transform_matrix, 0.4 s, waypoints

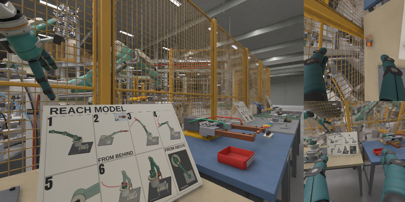R 408 -352 285, 51 85 -11, 85 -52 -4, 126, tips 0 -75 146, 12 74 147, -12 74 147. L 482 475 346, 70 31 -65, -38 -60 -70, 126, tips 0 75 145, 12 -74 147, -12 -74 147. Base. Head 20 0. Camera 193 30 277, 94 34 0, 34 -94 0
right matrix: 0.091 0.854 0.512 0.408 0.073 -0.518 0.852 -0.352 0.993 -0.040 -0.110 0.285; gripper: 0.126; thumb: 0.000 -0.075 0.146; index: 0.012 0.074 0.147; middle: -0.012 0.074 0.147
left matrix: 0.606 -0.380 0.698 0.482 -0.735 -0.604 0.309 0.475 0.305 -0.700 -0.646 0.346; gripper: 0.126; thumb: 0.000 0.075 0.145; index: 0.012 -0.074 0.147; middle: -0.012 -0.074 0.147
base: 0.000 0.000 0.000
head: 0.348 0.000

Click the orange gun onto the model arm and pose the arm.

right matrix: 0.091 0.855 0.511 0.407 0.073 -0.517 0.853 -0.351 0.993 -0.040 -0.110 0.285
left matrix: 0.605 -0.379 0.700 0.481 -0.735 -0.605 0.307 0.476 0.307 -0.700 -0.645 0.346
base: 0.007 -0.001 -0.037
